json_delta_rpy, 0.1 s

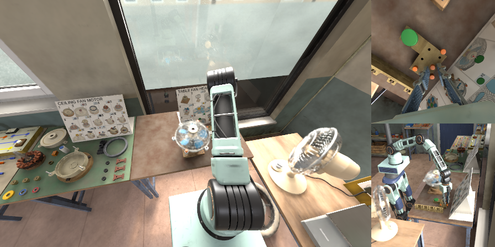R 589 -215 47, 0 0 -100, 60 80 0, 25. Base. Camera -3 121 788, 65 -12 -75, -18 -98 0

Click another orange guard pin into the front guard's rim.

{}
